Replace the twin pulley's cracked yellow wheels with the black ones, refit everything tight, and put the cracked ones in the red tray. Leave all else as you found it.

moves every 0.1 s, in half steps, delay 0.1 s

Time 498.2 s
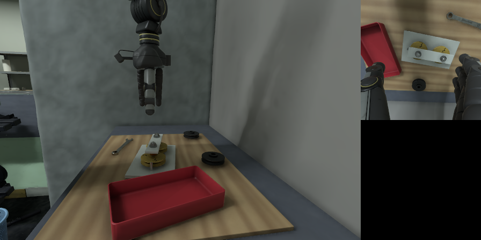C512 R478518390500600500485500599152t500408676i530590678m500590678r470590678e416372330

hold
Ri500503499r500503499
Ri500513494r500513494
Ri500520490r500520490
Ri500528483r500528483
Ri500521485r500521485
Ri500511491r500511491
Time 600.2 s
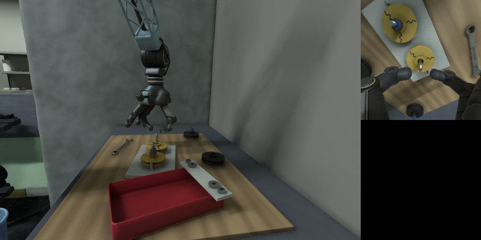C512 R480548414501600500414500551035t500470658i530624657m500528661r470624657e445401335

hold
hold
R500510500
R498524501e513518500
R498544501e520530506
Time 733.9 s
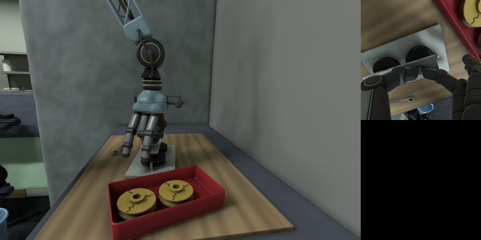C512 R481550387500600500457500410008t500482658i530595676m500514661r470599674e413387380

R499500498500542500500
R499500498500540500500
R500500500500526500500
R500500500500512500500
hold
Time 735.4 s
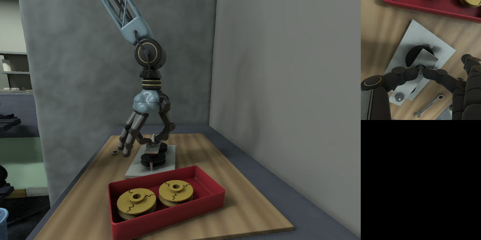C512 R480550387501600500414501449008t500482659i530595677m500514661r470595676e409389388

R499500498501494502500t500499500m500501500
R500502500499494503500
R500502500498488501500t500499500m500502500
R500500500500476500500t500498500m500502500
R501498497502444499500t500496500i500507496m500505500r500507497
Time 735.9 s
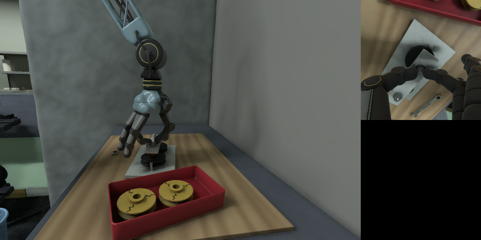C512 R480551388500600500419500442010t500481659i530595677m500515661r470595676e409389386

R503498497500410500500i500517491m500505500r500517491e526484451
R502500499500390500500i500517490m500504499r500518489
R501498502500388500500t500499499i500516490r500514491
R500500500502410499500i500513490r500512491
R500500500502438499500t500503500i500512490m500498500r500511491
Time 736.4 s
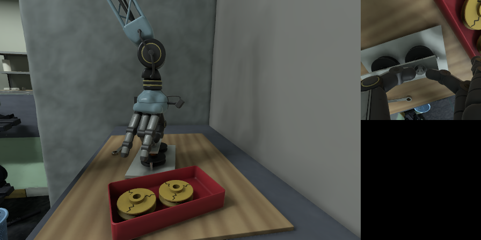C512 R481551387500600500485500401019t500478658i530615665m500520660r470616665e416386375

R502500499500466500500t500506500i500508493m500495500
R500498500500482500500t500505500m500495500
Rt500504500m500495500
Rt500498500m500495500
Rm500495500
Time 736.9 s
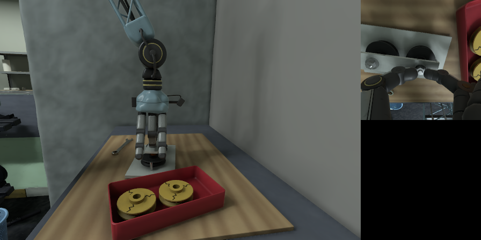C512 R481550387500600500509500400009t500482658i530624657m500514660r470621660e417385372

Rt500501498m500497498
Rt500509495i500496504m500487492r500501499
Rt500516491i500493506m500478484r500497502
Rt500519489m500472480r500493505
R500500500500506500500i500492506r500492506
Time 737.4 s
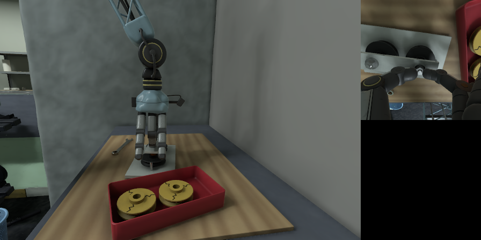C512 R481550387500600500509500400008t500482658i530620661m500513661r470617663e417385372

R500500500500522500500t500519489i500492506m500471479r500495503
R500502500500536500500t500519488i500492506r500499501
R500502500500544500500i500492505m500470478r500501499
R500502500500538500500i500492505r500502498
R500502500498524501500i500492505r500501499
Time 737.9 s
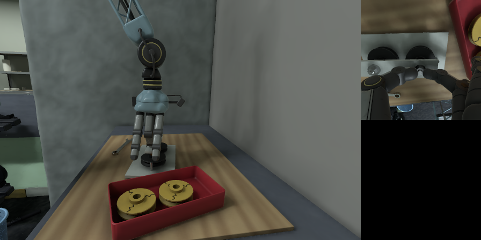C512 R481550387500600500486501401009t500482659i530608670m500514661r470606671e415386375

Ri500492504
R500502500
hold
Rt500517489i500497501m500473482r500505497
R500502500500498500500t500508496i500499500m500488494r500502499
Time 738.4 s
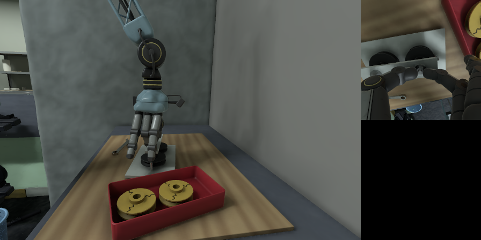C512 R481550387500600500480500402009t500481659i530598675m500514662r470603673e414386376

R500502500500494500500t500499500i500502500m500499500r500501500
R500502500500492500500m500501500r500498501
R500502500500492500500t500499500
R500502500500490500500t500498500m500502500
R500500500500490500500t500497500i500502498m500504500r500503498
